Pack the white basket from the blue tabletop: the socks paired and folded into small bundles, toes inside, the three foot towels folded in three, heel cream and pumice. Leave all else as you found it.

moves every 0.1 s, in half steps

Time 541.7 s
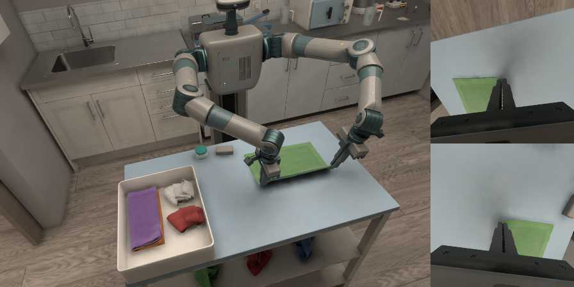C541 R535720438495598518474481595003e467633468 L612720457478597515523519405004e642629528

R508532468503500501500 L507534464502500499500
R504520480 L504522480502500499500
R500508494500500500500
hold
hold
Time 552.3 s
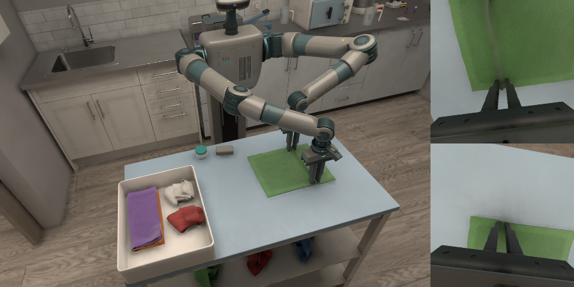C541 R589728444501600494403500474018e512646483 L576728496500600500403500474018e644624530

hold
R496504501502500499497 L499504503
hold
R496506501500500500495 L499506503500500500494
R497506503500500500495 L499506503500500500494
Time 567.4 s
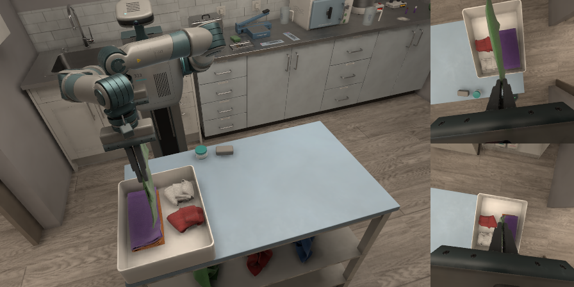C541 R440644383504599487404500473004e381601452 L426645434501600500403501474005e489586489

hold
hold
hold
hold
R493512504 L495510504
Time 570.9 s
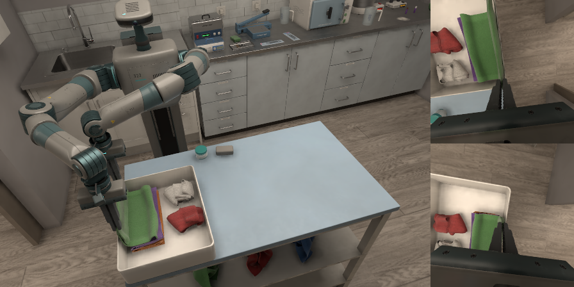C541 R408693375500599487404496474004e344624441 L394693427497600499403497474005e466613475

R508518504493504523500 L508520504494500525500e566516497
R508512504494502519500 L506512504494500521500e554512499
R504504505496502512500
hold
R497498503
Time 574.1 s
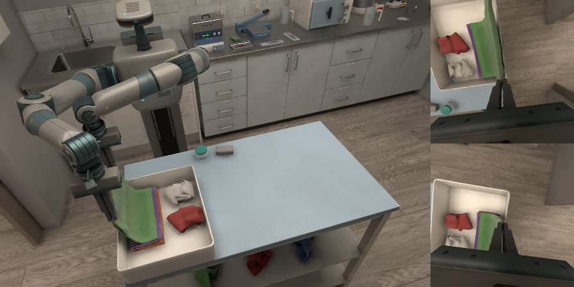C541 R409679375502599488404499473004e345617442 L395679427500600500403500474005e463606477

hold
hold
hold
hold
R501512504 L501510504
R499526503 L501524504
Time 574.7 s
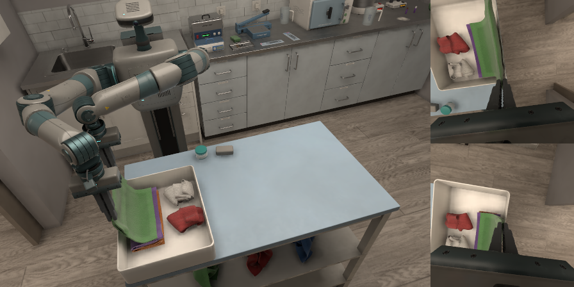C541 R409679375503599488404500473004e345618442 L394679427500600500403500474005e463606477

R499538503 L501538502502500499500e496524493
R499540503501502497500 L501542502e496524493
R501538502 L501540502
R501538504500502500500 L501538504499500503500
R503538503497500509500 L504538505497500511500
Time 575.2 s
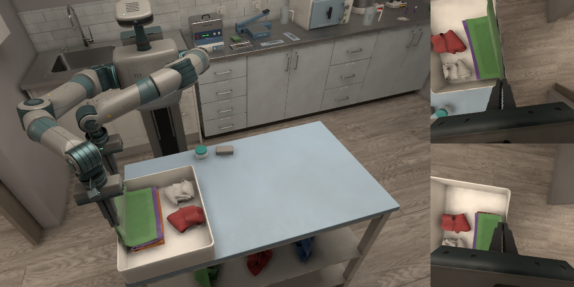C541 R408688375504599488403501474004e343622441 L394687427500600500403500474005e463610476

R508538504494502521500 L508540506494500521500
R513536506491504530500 L513536506492500532500
R517530507489506537500 L516530505489500537500
R520520508489504537500 L520520508489500537500
R522510509490504533500 L522510509490500533500e602526508
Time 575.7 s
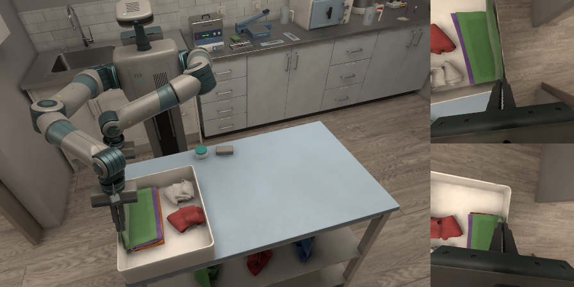C541 R411695375484597484405481477004e355623441 L396695427480598495405480475005e481616475

R527504510490504527500 L527504512492500528500
R530502513491504524500 L530502513495500523500
R534502512491502522500 L534502512495500523500
R534502512491502522500 L534504512494500521500
R531504511490502520500 L534506512494500521500
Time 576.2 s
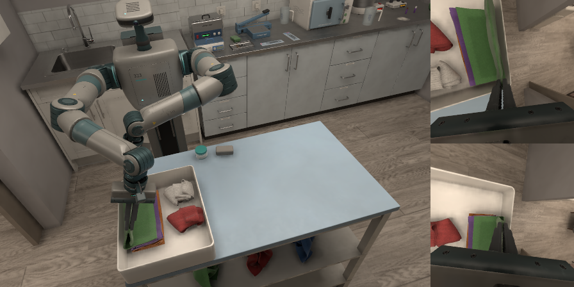C541 R416696377467592478409463481004e370623442 L402696429464593490411462476005e500620478

R529506511490504520500 L529506511494500521500
R527508512490504520500 L527508510496500520500
R527510510490504520500 L525510511496500520500
R525512511492502520500 L526512508496500520500
R522512509491502518500 L524514509494500521500
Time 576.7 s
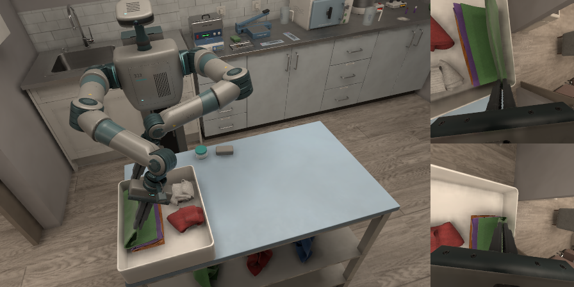C541 R423699379454585474415450486004e384626445 L408698431451586487417449477005e514627482

R522514509489502518500 L524514509494500519500
R522516509489504516500 L523516511494500519500e552542523
R522518509489504516500 L522516509495500516500
R522516508491504516500 L522518509495500516500
R520520508492502515500 L522520508497500516500
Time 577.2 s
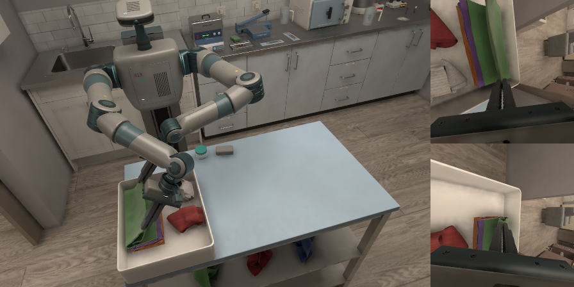C541 R427702380444577469421439491004e396632448 L413702432440578484424438479005e525635487

R518520509492502513500 L519522506496500514500
R515520508493502511500 L515522506497500511500
R511520509492502509500 L513524506497500509500
R509520508494502508500 L509524508497500509500
R508522506 L510526505
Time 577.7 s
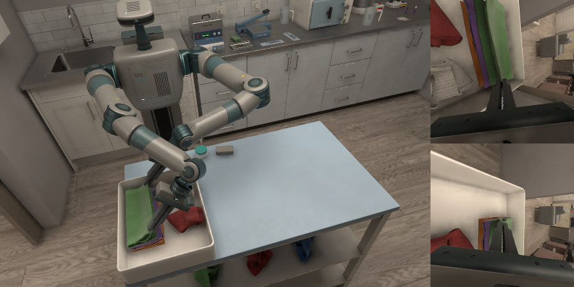C541 R431707381438571467426433495004e405639452 L417707433434573482430431481005e532643491

R508524506496502506500 L508526506497500505500
R506522504 L506526504499500504500
R502516506 L503520503
hold
hold
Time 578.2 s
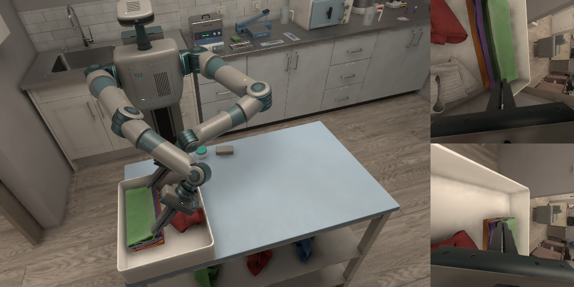C541 R433711381436569466427431497004e410644455 L419712433431571482432429481005e534648492

hold
L497498503
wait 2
R495498504
R491498503 L496498501
R488498502 L494498502
R488498502
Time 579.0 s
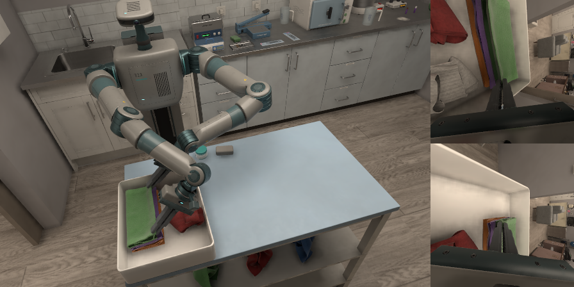C541 R433711381436569466427431497004e409643454 L418712433431571482432429481005e534648492

L494498502
hold
hold
hold
R491494503500500500510 L492496501497500499507
R486492503500500500520 L487494498497500499519
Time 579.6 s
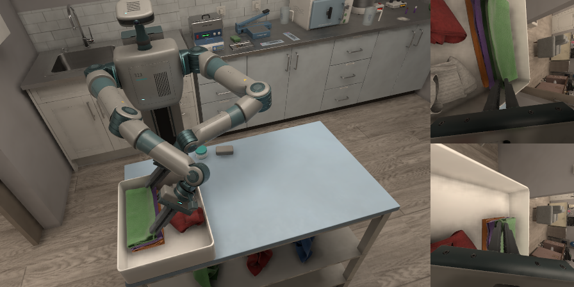C541 R432711381436569466427431497021e408643454 L418712433432571482432429481024e533648492

R484488503 L486490496
R489488504 L491488499
R502484506501498496500 L503484501501498496500
R515482508501498491500 L515482508503500491500
R524478509503496484500 L526478508505500484500
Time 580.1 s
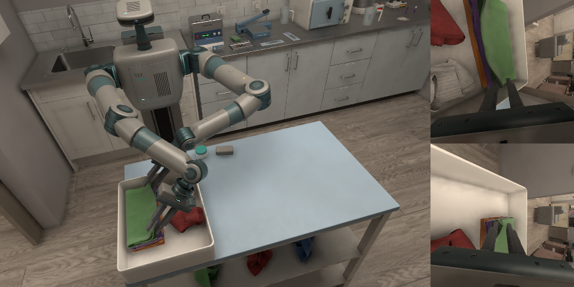C541 R432709382438571466426433496024e406640452 L418709433434573482430431481024e532645491

R529474511503494478505 L529474511507500477505e487442492
R526466508508494472500 L525468511508500472500e474426485
R520460508511492469500 L518458509508500468507
R513450506516492465500 L511448507511500463500
R511444507519490462505 L508438504511500458503
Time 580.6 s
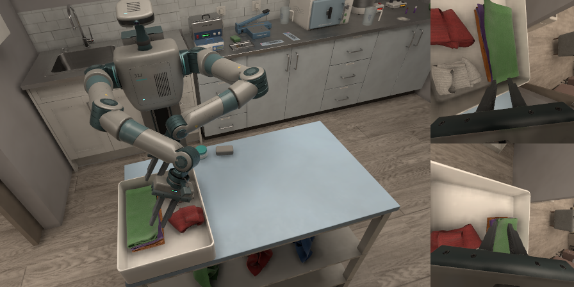C541 R437701383455584468414450488034e397630449 L423702434451586486417449477034e528630489

R508438506521492461500 L508436504511500458500
R506436504519492462505 L511436507511500458505
R501440508518494465500 L518442511510502461500
R496442514515494468505 L528446516507504464505
R490444527513494470500 L542452524506508468500
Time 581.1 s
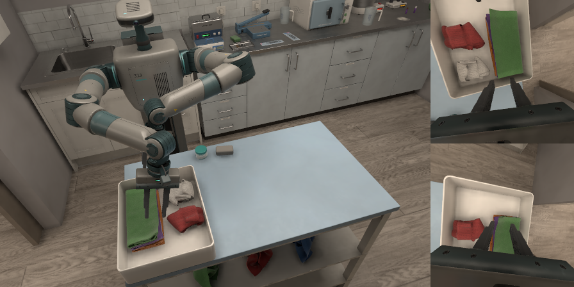C541 R438689384480595478406475479044e381621445 L427690436476597493406475476044e514612486

R485444537511494471506 L555454532504512469506e485446513
R481444551512496473500 L568458540503516472500e501448523
R473448559511496475505 L579460547499520471505
R468448568511496477500e400476497 L590462554497522473500
R466452568508496478500e403476501 L592466556496524476500
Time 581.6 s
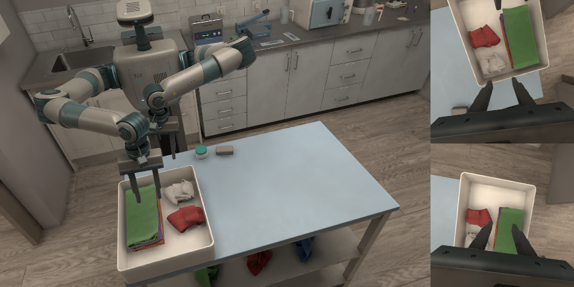C541 R433679394499599485404495474055e360615443 L442681444495600495401494488055e516601491

R475464551506498485500 L571476542499518484500
R487480530504500492500
hold
hold
hold
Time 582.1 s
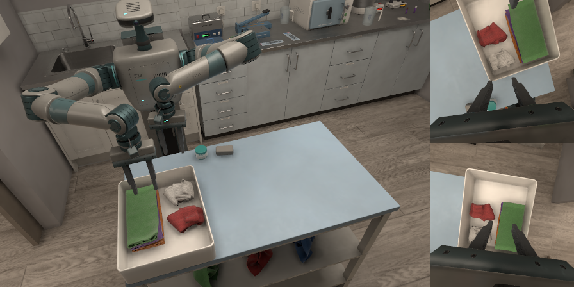C541 R431676399503599486403500474055e351612443 L449680448500600495400500494055e520598496

hold
hold
L499496504
R503498503
hold
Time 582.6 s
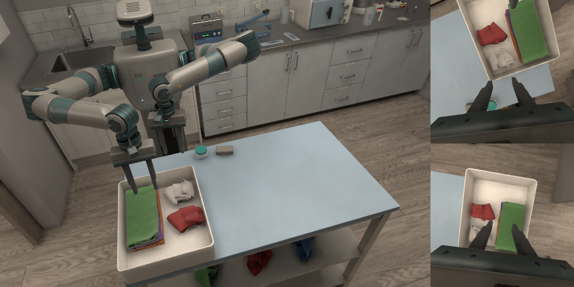C541 R431676399503599487403500474055e351612443 L449679448500600495400500494055e520598495

L501498502
hold
hold
R498498532499500498503 L527498516497514499500
R497498562497500499505 L552498531496528499503
R497498587 L575500542494540500500
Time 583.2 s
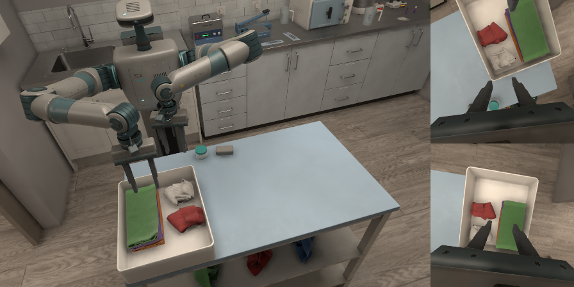C541 R431676403504599486403500474060e349612444 L452679450500600494400500500058e524598498

R500498595 L582500549494544500500
R504502596497500499500 L582502549494544500500e586524562
R506506595497500499505 L579504547494544500500e583524567
R510508594 L577504546494544502500
R513506595497500499500 L575506547494544502503
